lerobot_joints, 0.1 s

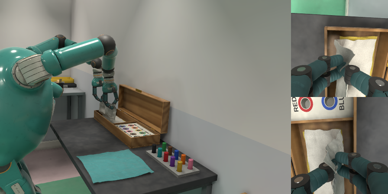R joints 126 26 -109 84 -69 59 75, 491 50 136, 14 1 -99, -99 0 -14, 0, tips 0 -6 146, 12 2 145, -12 3 146. L joints 118 71 -110 109 -82 61 58, 486 229 142, 13 0 -99, 99 0 13, 0, tips 0 5 145, 12 -3 146, -12 -2 146. Torso joints 461. Base. Camera -86 -1373 508, 48 85 -19, 88 -48 6
{"right_j1.pos": 125.8, "right_j2.pos": 26.1, "right_j3.pos": -108.8, "right_j4.pos": 84.5, "right_j5.pos": -68.7, "right_j6.pos": 59.4, "right_j7.pos": 75.4, "right_grip.pos": 0, "right_thumb_x.pos": 0.0, "right_thumb_y.pos": -5.5, "right_thumb_z.pos": 145.6, "right_index_x.pos": 11.5, "right_index_y.pos": 1.9, "right_index_z.pos": 145.4, "right_middle_x.pos": -11.5, "right_middle_y.pos": 3.4, "right_middle_z.pos": 145.8, "left_j1.pos": 118.2, "left_j2.pos": 70.5, "left_j3.pos": -110.2, "left_j4.pos": 109.4, "left_j5.pos": -81.6, "left_j6.pos": 61.2, "left_j7.pos": 58.1, "left_grip.pos": 0, "left_thumb_x.pos": 0.0, "left_thumb_y.pos": 4.6, "left_thumb_z.pos": 145.1, "left_index_x.pos": 11.5, "left_index_y.pos": -2.6, "left_index_z.pos": 145.6, "left_middle_x.pos": -11.5, "left_middle_y.pos": -2.4, "left_middle_z.pos": 145.9, "t1.pos": 461.1, "forward.pos": 0.0, "left.pos": 0.0, "turn_left.pos": 0.0}

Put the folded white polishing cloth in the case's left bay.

{"right_j1.pos": 124.4, "right_j2.pos": 26.0, "right_j3.pos": -108.1, "right_j4.pos": 83.9, "right_j5.pos": -67.1, "right_j6.pos": 60.4, "right_j7.pos": 74.0, "right_grip.pos": 0, "right_thumb_x.pos": 0.0, "right_thumb_y.pos": 19.5, "right_thumb_z.pos": 130.5, "right_index_x.pos": 11.5, "right_index_y.pos": -14.7, "right_index_z.pos": 135.8, "right_middle_x.pos": -11.5, "right_middle_y.pos": -14.0, "right_middle_z.pos": 136.9, "left_j1.pos": 117.4, "left_j2.pos": 70.0, "left_j3.pos": -110.2, "left_j4.pos": 109.2, "left_j5.pos": -80.3, "left_j6.pos": 62.0, "left_j7.pos": 57.5, "left_grip.pos": 0, "left_thumb_x.pos": 0.0, "left_thumb_y.pos": -18.6, "left_thumb_z.pos": 130.8, "left_index_x.pos": 11.5, "left_index_y.pos": 13.8, "left_index_z.pos": 136.9, "left_middle_x.pos": -11.5, "left_middle_y.pos": 14.9, "left_middle_z.pos": 136.3, "t1.pos": 461.1, "forward.pos": 0.0, "left.pos": 0.0, "turn_left.pos": 0.0}
